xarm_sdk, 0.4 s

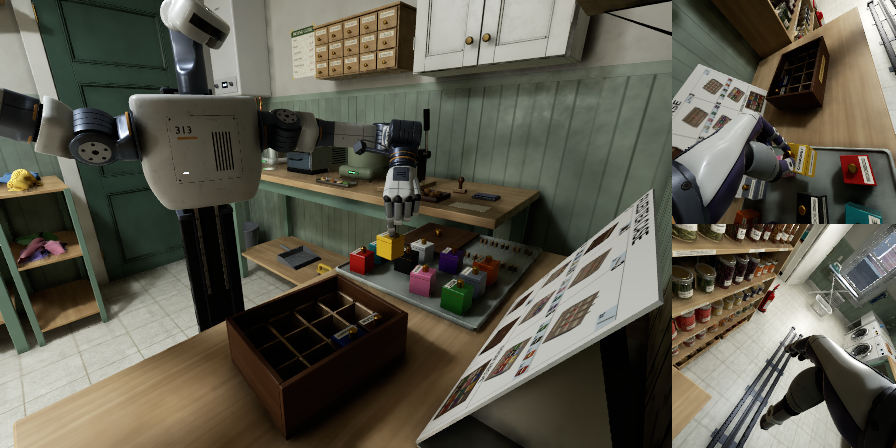R 444 -392 355, 0 0 -100, 42 -91 0, 96, tips 15 -12 123, 21 106 124, 4 106 125, -13 107 122, -28 104 102. L 468 311 139, 0 0 -100, -74 68 0, 2, tips 15 -33 125, 16 -57 126, 7 -44 66, -10 -41 60, -22 -41 54. Base. Camera 970 -127 376, -82 48 -32, 51 86 -1
right.set_servo_cartesian([443.6, -392.4, 355.0, -180.0, 0.0, 24.8])
right.set_gripper_position(850)
right.move_thumb(14.9, -12.0, 123.1)
right.move_index(21.1, 105.7, 124.2)
right.move_middle(4.0, 106.3, 125.3)
right.move_ring(-12.5, 106.7, 121.6)
right.move_little(-28.1, 104.4, 102.2)
left.set_servo_cartesian([467.5, 310.7, 139.0, 179.9, 0.2, -132.7])
left.set_gripper_position(16)
left.move_thumb(15.0, -33.4, 124.7)
left.move_index(15.8, -56.7, 126.2)
left.move_middle(6.6, -43.7, 66.3)
left.move_ring(-9.9, -40.8, 59.8)
left.move_little(-21.9, -40.9, 54.0)
base.move(0.0, 0.0, 0.0)

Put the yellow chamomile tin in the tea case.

right.set_servo_cartesian([444.4, -392.3, 354.7, -179.9, 0.0, 24.8])
left.set_servo_cartesian([508.4, 252.4, 182.3, 179.8, 0.1, -133.1])
left.set_gripper_position(0)
left.move_thumb(15.8, -41.0, 122.6)
left.move_index(16.7, -48.4, 123.5)
left.move_middle(6.5, -43.6, 65.9)
left.move_ring(-9.9, -41.8, 58.7)
left.move_little(-21.6, -41.0, 53.9)
base.move(0.0, -0.1, 0.0)
